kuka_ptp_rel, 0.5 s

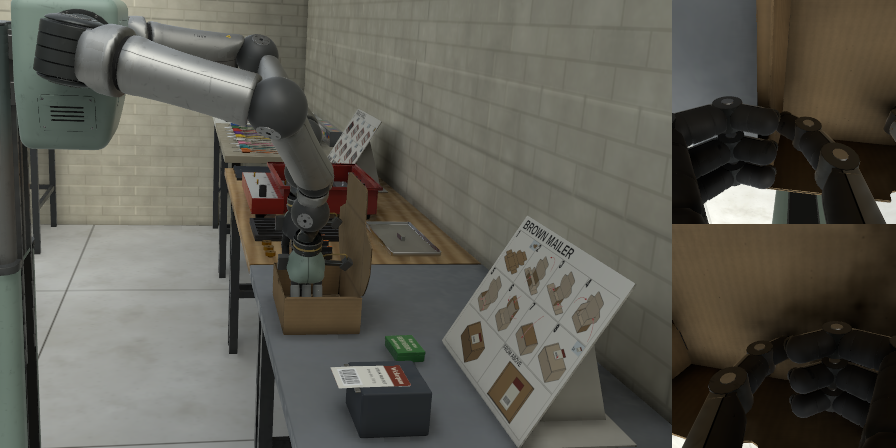R joints 80 21 -119 88 -41 -2 -114, 497 -30 821, 1 30 -96, -1 -96 -30, 0, tips 0 0 145, 23 11 108, 0 11 108, -23 11 108. L joints 89 13 -123 89 -61 -1 -105, 501 89 861, 0 7 -100, -2 -100 -7, 0, tips 0 1 146, 23 -13 112, 0 -12 112, -23 -12 112. Torso joints 828. Base. Camera 254 -1653 1415, 18 95 -24, 98 -17 5

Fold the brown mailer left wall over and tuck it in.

R: PTP_REL {A1 0.05, A2 0.06, A3 0.01, A4 0.21, A5 -0.02, A6 -0.13, A7 0.08}
R: GRIP(0.2)
L: PTP_REL {A1 0.66, A2 -1.71, A3 -0.90, A4 -0.67, A5 -1.48, A6 0.83, A7 1.34}
L: SET_thumb({thumb_x 0.0, thumb_y -0.8, thumb_z -1.9})
L: SET_index({index_x 0.0, index_y 2.4, index_z -3.8})
L: SET_middle({middle_x 0.0, middle_y 2.1, middle_z -4.4})
L: SET_ring({ring_x 0.0, ring_y 2.4, ring_z -4.3})
